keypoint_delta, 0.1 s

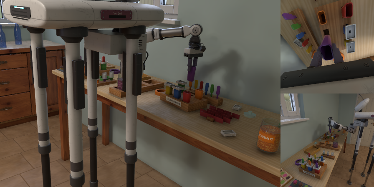R 316 338 1538, -1 100 0, -82 -1 -58, 27. Base. Camera 1407, 1 31 95, 100 -4 0

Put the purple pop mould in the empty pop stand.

R501509500495500498505500504 B500500500
